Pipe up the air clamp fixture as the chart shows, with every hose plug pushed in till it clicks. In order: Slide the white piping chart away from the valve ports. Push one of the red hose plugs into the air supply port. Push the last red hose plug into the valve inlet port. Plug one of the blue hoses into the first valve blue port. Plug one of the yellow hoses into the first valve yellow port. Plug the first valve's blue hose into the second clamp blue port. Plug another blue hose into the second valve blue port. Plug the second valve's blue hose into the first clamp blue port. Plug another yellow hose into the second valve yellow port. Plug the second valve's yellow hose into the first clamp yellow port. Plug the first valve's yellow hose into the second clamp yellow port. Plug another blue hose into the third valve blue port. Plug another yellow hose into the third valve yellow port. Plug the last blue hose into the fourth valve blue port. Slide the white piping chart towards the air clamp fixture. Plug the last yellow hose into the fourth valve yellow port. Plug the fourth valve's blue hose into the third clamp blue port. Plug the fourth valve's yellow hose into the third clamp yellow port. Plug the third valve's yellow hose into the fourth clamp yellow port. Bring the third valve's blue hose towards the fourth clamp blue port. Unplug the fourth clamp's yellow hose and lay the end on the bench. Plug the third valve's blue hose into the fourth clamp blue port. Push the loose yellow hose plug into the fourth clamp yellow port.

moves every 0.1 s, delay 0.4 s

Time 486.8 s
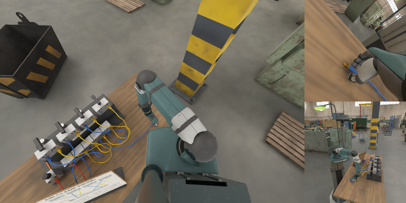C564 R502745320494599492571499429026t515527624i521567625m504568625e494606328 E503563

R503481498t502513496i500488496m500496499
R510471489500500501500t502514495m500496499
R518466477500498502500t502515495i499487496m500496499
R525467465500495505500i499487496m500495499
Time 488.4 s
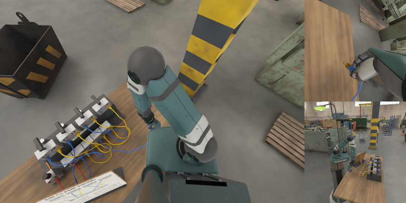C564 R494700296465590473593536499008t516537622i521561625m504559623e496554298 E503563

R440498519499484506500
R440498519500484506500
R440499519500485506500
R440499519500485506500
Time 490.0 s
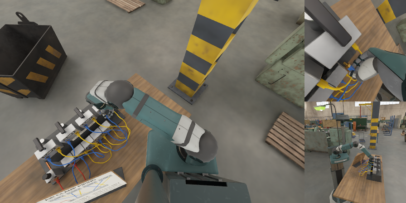C564 R415704318473581449562556555008t516537622i521561625m504559623e474585297 E503563

R498501499500503500500
R495502499501505499500
R492503500501506499500
R490503503501506499500
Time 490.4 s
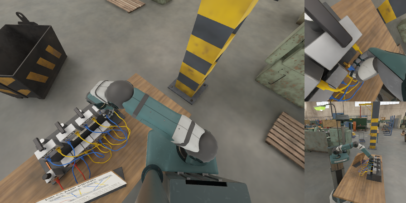C564 R415704318472581449562556555008t516537622i521561625m504559623e474585297 E503563

R491502504
R493500505
R495500505
R495500505500500500500
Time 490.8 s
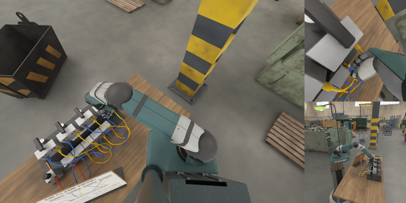C564 R412705319469582452566555551008t516537622i521561625m504559623e472588296 E503563

R497499504
R498499502
hold
hold
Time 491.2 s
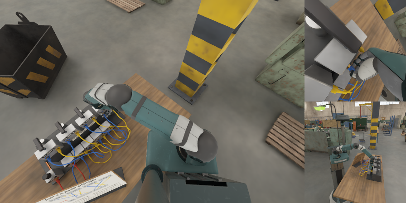C564 R409705321469582452567554550008t515537622i521561625m504559623e471591297 E503563

hold
R498498502
R497496503
R497495503
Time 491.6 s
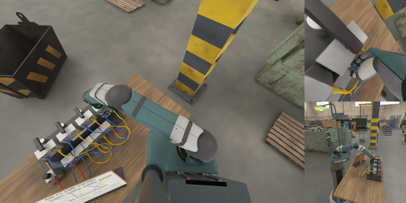C564 R409705321469582452567554550008t515537622i521561625m504559623e471592297 E503563

R496496504
R495496504
R495497504
R498499502t502510496i500490497m501497500
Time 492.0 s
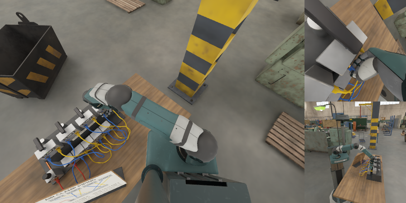C564 R409704321470582452567554550008t515537622i520561625m504558623e471592297 E503563

Rt502508497
Rt500492505i501503503m500502503
Rt500493505i500502503m500500503
Rt500496504i500500502
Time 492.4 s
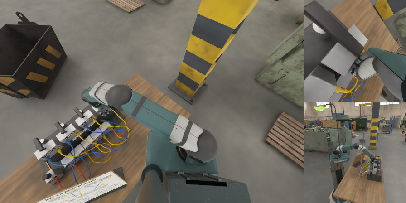C564 R408703322469582452567554550000t516546619i521554623m504555622e472592297 E503563

Rt500502501i500496500m500496501
Rt500504500i500494499m500495500
Rt500503499i500497499m500500499
Rt500497500i500503500m500505500
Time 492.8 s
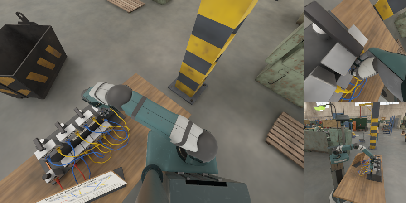C564 R407703322469582452567554550002t515539624i521556626m504555625e472592297 E503563

Rt500490500i500510500m500511500
Rt500486500i500513500m500513500
Rt500488500i500511500m500510500
hold
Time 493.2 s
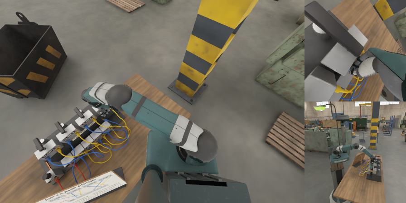C564 R407703322469582452567554550000t515541624i521553625m504554625e471592297 E503563

hold
hold
R501500500501500501500
R502501500503499506500
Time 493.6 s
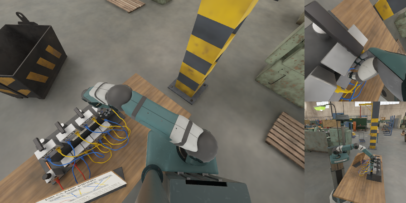C564 R407703322469582452567554550024t515528624i521566625m504567625e471592297 E503563

R504502500505498511500
R505501500507498513500
R505501500506498512500
R503500500504499507500
hold
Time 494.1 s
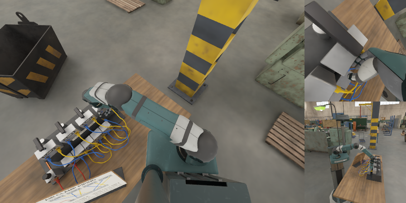C564 R408704322465582454563557553025t515527624i521567625m504567625e473587297 E503563

hold
R500501500500499501500t500499500i500501500m500501500
R501501497503494505500t500498500
R501501495506488509500i500501500
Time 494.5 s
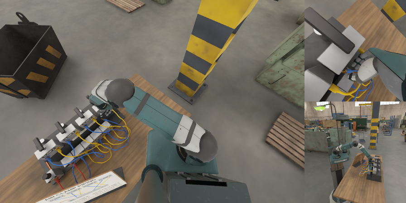C564 R409704322455579459554561558025t515527624i521567625m504567625e475582296 E503563

R501501493508485511500t500499500
R500502492509484512500
R500502492510484512500
R500501493511484511500
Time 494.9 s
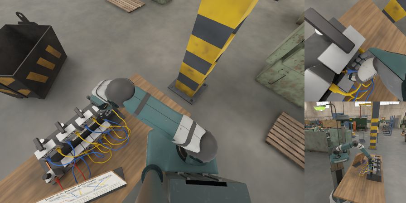C564 R409704321453578458545562565027t515526624i521568625m504568625e475580296 E503563

R501501492511485511500
R501503492511486510500
R502507494509491509500
R504513496506496508500
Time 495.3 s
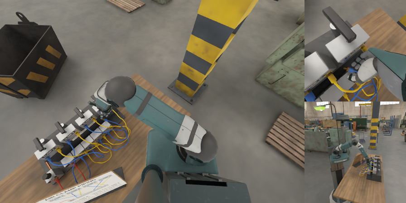C564 R409705318450576457518557580028t515525624i521568625m504568625e476576294 E503563

R505516497504500507500
R505517497502501506500
R504515498502502506500
R504514498502502505500
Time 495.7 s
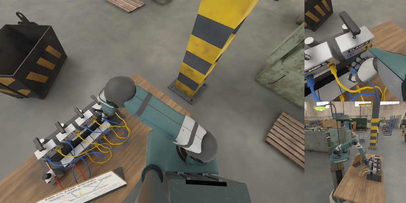C564 R409708316446574460499547588028t515525624i521568625m504568625e475578294 E503563

R503509499501501503500
R502504500
hold
hold
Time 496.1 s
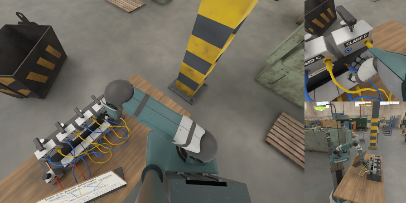C564 R411713315440571463496544590028t515525624i521568625m504568625e473583295 E503563

hold
R498504500499500498500m499501500
R496507501498499496500
R495509502498499494500
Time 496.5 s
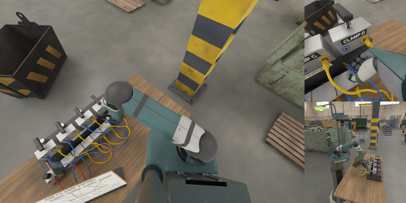C564 R411715316439570463496544590028t515525624i521568625m504568625e473584295 E503563

R494509502497499494500
R493508501497499494500m500499500
R492508500498499495500
R491506498498499497500
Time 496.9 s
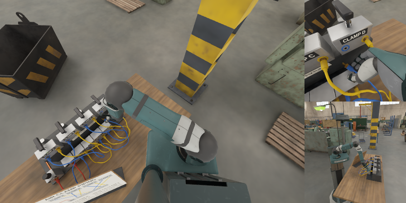C564 R411717317443573462497545589028t515525624i521568625m504569625e473586296 E503563

R489503495
R496502504497502501500m501499500 B500500498
R487498496i499500500m501498500
R486498495
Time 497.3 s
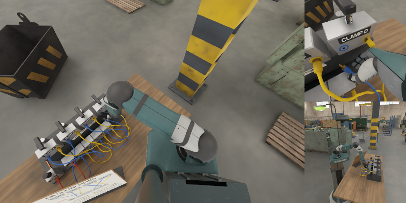C563 R415720325451578462497543590029t515525624i521568625m504569625e475588304 E503563

R487499497489504505500
R489500499
R507500522495501503500 B500500498
Rm500501500
